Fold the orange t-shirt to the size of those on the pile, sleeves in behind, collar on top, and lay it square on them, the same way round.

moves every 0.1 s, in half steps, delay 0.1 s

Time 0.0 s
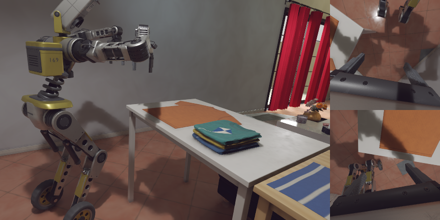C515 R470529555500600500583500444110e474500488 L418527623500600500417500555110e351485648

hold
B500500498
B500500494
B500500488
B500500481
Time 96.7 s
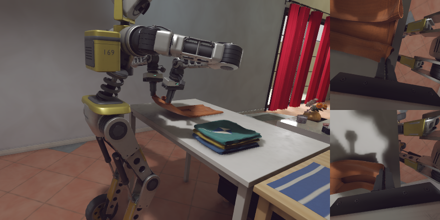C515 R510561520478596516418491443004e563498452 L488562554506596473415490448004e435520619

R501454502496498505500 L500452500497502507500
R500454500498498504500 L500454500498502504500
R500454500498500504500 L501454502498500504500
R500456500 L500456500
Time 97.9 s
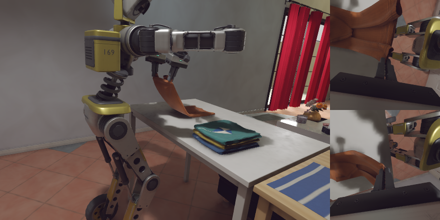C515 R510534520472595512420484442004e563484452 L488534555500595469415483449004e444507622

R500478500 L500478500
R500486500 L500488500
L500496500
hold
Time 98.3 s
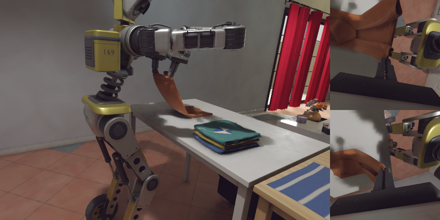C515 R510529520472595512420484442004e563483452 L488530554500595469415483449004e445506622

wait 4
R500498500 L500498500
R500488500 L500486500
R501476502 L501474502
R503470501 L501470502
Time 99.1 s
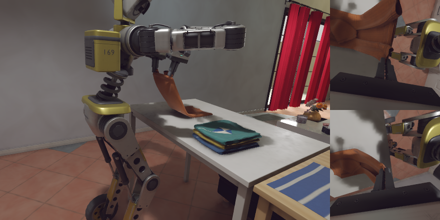C515 R510528520472595512420484442004e563482452 L489528555500595469415483449004e446504622

R503470501 L503472501
R504480502 L504480502
R508488505 L508488505
R516496511 L516496511
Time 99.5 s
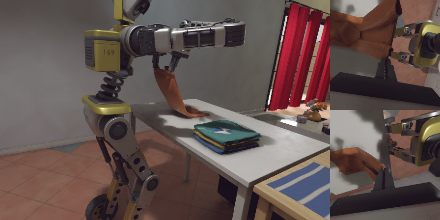C515 R511523521472595512420484442004e562480452 L489523555500595469415484449004e448502622

R526500517 L526502517e499488503
R530506519 L530506519e496480505
R530508519 L530506519e499488503
R530512519 L530510519
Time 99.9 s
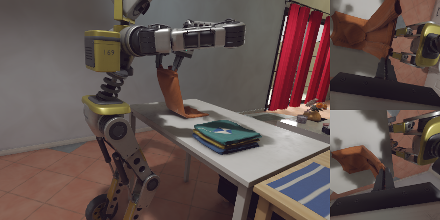C515 R517523524472595512420483442004e563481453 L495523559499595469415483449004e448499622

R529518517 L529518517
R528524518 L528524518502500499500
R526528517501500497500e501508506 L526528517
R526530517e502508503 L526532517501500497500
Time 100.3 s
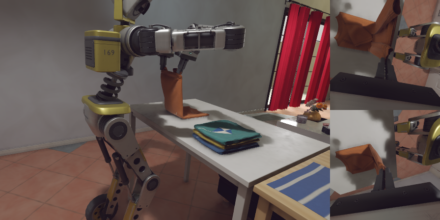C515 R523527528472595512420483442004e563483455 L501527563500595470415484449004e449501621

R528532518502502499500e501514506 L526534517
R528532518e501516506 L528532518
R529532517e501514509 L529532517
R526532517 L528530516
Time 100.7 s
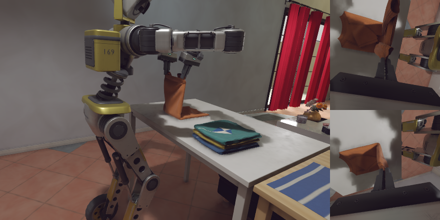C515 R529534532473595513420484443004e564487456 L507534566501595470415485449004e450505621

R526532517 L526532517
R526532517 L526534517
R526534517 L526534517500500500500
R526534517 L526532517
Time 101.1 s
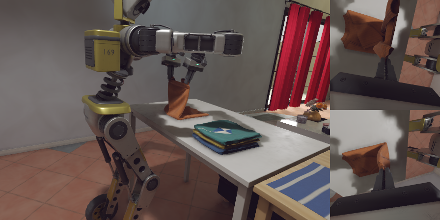C515 R535541536473595513420485443004e564490458 L513542570501595470415485449004e452508619

R526534517 L526534517
R526534517 L526534517500500500500
R526534517498500501500 L525534515
R526534517 L525534515498500501500
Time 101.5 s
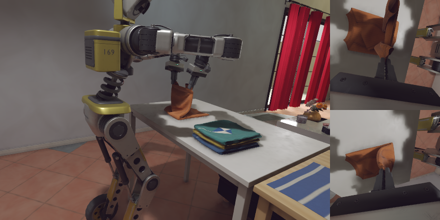C515 R541549540472595512420484443004e564494462 L519549574500595470415484450004e454510617

R524534516 L524534516
R524532516500498500500 L525532515
R524532516 L525532515501500502500
R524532513 L524532516
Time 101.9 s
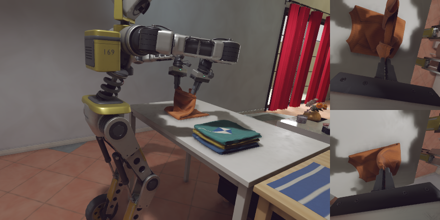C515 R546556543472595512420483442004e563497466 L525556577500595469415483450004e457513615

R524532513499500503500 L524532516
R523530514 L523530514498500501500
R523528514498500501500 L523528514
R523528514498500501500 L522528513498502501500
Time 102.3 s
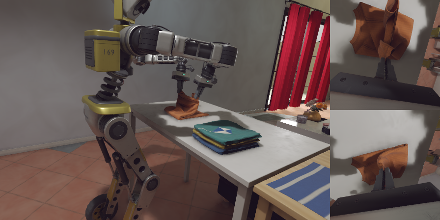C515 R551563546470595511421482442004e563501470 L530563580498595468415482450004e461514612

R520528514499500503500 L522528513499502503500
R520526514 L521526511499500503500
R519524512498498501500 L519524512498500501500
R518522510498498501500 L517524513498500501500
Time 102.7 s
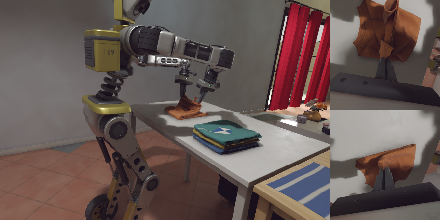C515 R556569549469594510421480442004e561504475 L534569583496594467415480451004e465516609

R516522511499500503500 L516522511499500503500
R515522510499500503500 L515520510
R514520508 L517518508498502501500
R514518508498500501500 L514518508
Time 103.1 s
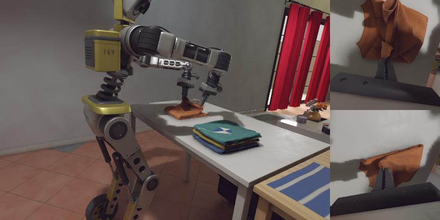C515 R559574551467594509422478442004e560507479 L538574585495594467416478451004e470516605

R511514507 L510514505
R506508506 L505510504501500502500
hold
hold
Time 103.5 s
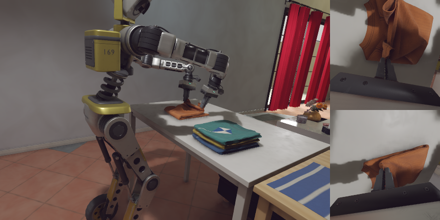C515 R561576553466594508422477442004e559508482 L540577586493594466415477452004e472517603

hold
hold
R502490499 L501488502
R500478500 L499476503501500497500
R499470498501500497500 L498470501
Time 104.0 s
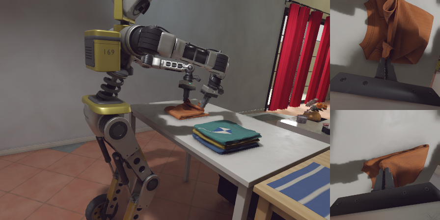C515 R562575553466594508422477442004e559507481 L540575587494594466415477452004e471516604

R497468499 L497470499
R499466498502500499500 L498468497502498499500
R498466497502500499500 L496466498
R496464498501500497500 L496464498501500497500
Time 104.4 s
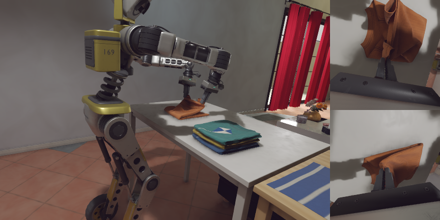C515 R561568552468594509422479442004e561503478 L539568586496594467415479451004e470513607

R495462499501502497500 L496462498501500497500
R493462497 L493462497501498497500
R492460495502500499500e506474482 L492460495
R491460494503500498500 L492460495502500499500
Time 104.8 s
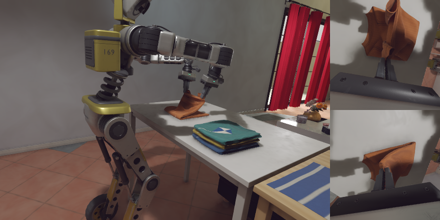C515 R560560552469595510421481442004e562498476 L538560586498595468415481450004e467510610

R491460494 L491460496503500498500
R490460495501500497500 L490460495
R489460493 L489460493501500497500
R487458489501502497500 L485458490
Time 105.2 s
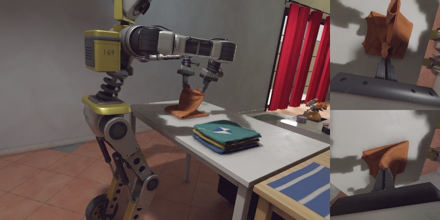C515 R558551551472595512420483442004e563494472 L536551585499595469415483450004e465507612

R481456488 L481456488502500499500
R476454484502500499500 L475456485502498499500
R470456481502500499500 L471456483501498497500
R467460480 L467458480
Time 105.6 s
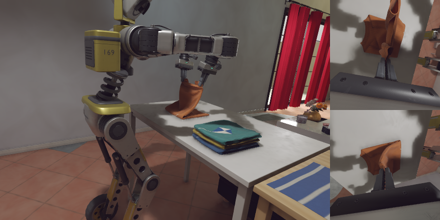C515 R553541547473595513420485442004e564489467 L531542581501595470415485449004e462504615

R466464479502500499500 L466464479502500499500
R465472477 L463472478
R464480475 L462480476
R462486476 L462488476
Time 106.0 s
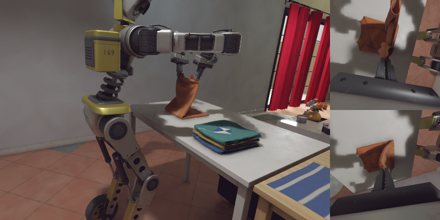C515 R546534543474596514419487443004e564487462 L524534577503596471415487448004e457502618

R461492474 L461494474
R457496472 L458494474
R456496470e498486478 L456494473
R456496470e497486480 L455496471
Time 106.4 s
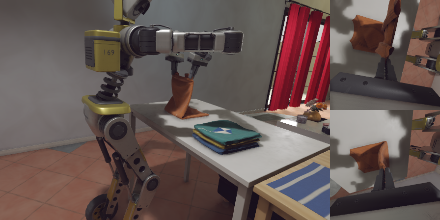C515 R537532537474596514419487443004e563485457 L515532571502596471415487449004e453503620

R455496471e499494482 L455498471
R456498473e499500487 L456498473
R458498474 L458498474
R463500473 L461500474
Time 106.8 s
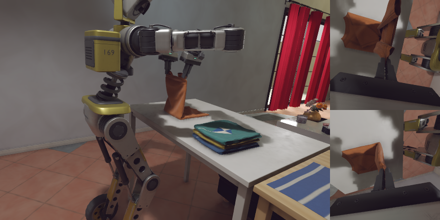C515 R527532531474596514419487443004e563484454 L505532565502596471415487449004e448503621

R465502477 L463502478
R466508479 L467508480
R469514479498500501500 L470514481
R471520480 L471518483
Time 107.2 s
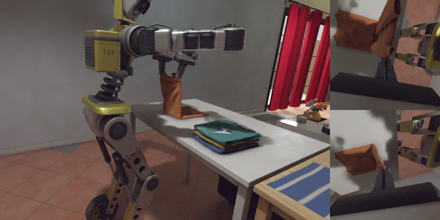C515 R519533526474596514419486443004e563485452 L497533560502596471415486449004e445504622

R474522483 L472522484498500501500
R475526485498498501500 L474526483
R476528484 L476528484499502503500
R479530485499500503500 L478530487499502503500
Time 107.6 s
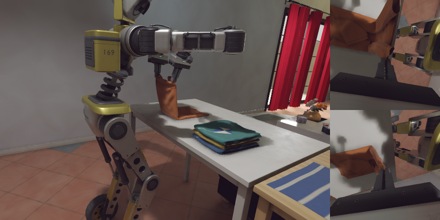C515 R513538522473596513420485442004e563487452 L491538556502595470415486449004e442507622

R480528486499500503500 L481530488
R481528488 L481528488498500501500
R484528489 L482528490
R485526490498500501500 L485526490499500503500
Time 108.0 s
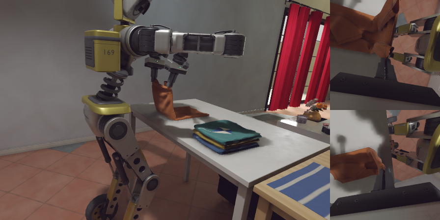C515 R509544519472595512420484442004e563491451 L487545554500595470415484449004e439511622

R488522491 L488522491
R492514495 L492512495
hold
hold
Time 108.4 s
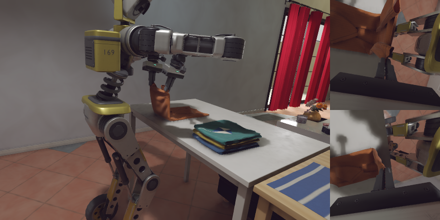C515 R507548518472595512420483442004e563493452 L485548552499595469415483449004e438512622

hold
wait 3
R504488502 L503490505
R508478505e502482499 L507480508
R512474509e501478497 L512474509501500497500e504496502
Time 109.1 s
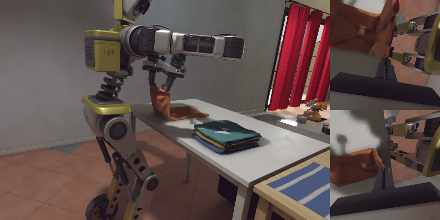C515 R508546518472595512420483442004e563491452 L485546553499595469415483449004e439511622

R515472510502500499500 L515470510e510486501
R518470510 L518470510e514478503
R521472511 L519472512
R523474514499500498500 L524476516502500499500
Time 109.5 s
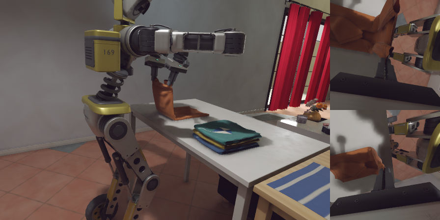C515 R511540520472595513420484442004e563488451 L489540555500595470415484449004e441508622

R528476518501500497500 L528476518
R531480521 L533478520502500499500
R537482522502502499500 L537480522501498497500
R541484524 L539484526
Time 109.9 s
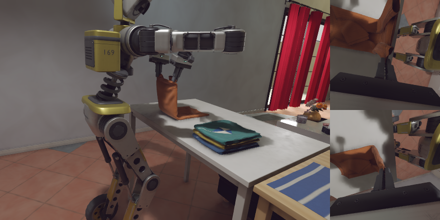C515 R518535525473595513419486443004e563486452 L496535560502596470415486449004e444505622

R543488528501500497500 L542488526502500499500
R543494528 L544496527
R543500528 L543502528
R543506528 L543506528
